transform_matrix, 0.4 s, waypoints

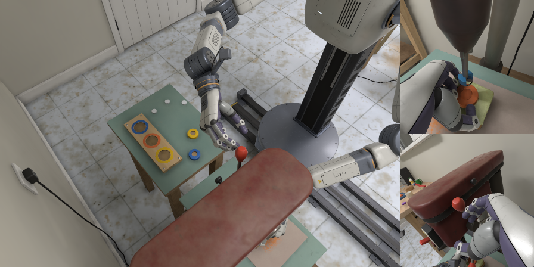R 694 127 1089, -23 83 -52, 93 35 14, 44, tips 15 17 124, 24 76 125, 7 76 125, -10 41 66, -21 39 60. L 723 274 722, 41 -39 -82, -69 -72 0, 25, tips 17 -20 107, 17 -75 108, 6 -45 63, -11 -43 56, -22 -42 51. Base. Camera 1010 387 1734, -33 -43 -84, -77 64 -3
right matrix: -0.297 0.927 -0.230 0.694 0.446 0.347 0.825 0.127 0.845 0.142 -0.516 1.089; gripper: 0.044; thumb: 0.015 0.017 0.124; index: 0.024 0.076 0.125; middle: 0.007 0.076 0.125; ring: -0.010 0.041 0.066; little: -0.021 0.039 0.060
left matrix: 0.592 -0.691 0.414 0.723 -0.570 -0.723 -0.391 0.274 0.570 -0.005 -0.822 0.722; gripper: 0.025; thumb: 0.017 -0.020 0.107; index: 0.017 -0.075 0.108; middle: 0.006 -0.045 0.063; ring: -0.011 -0.043 0.056; little: -0.022 -0.042 0.051
base: 0.000 0.000 0.000

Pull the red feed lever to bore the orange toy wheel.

right matrix: -0.285 0.896 -0.340 0.730 0.191 0.401 0.896 0.124 0.939 0.190 -0.286 1.104; middle: 0.006 0.077 0.125
left matrix: 0.592 -0.691 0.414 0.723 -0.569 -0.723 -0.392 0.274 0.570 -0.004 -0.821 0.721; gripper: 0.010; thumb: 0.016 -0.032 0.102; index: 0.018 -0.061 0.104; middle: 0.006 -0.044 0.063
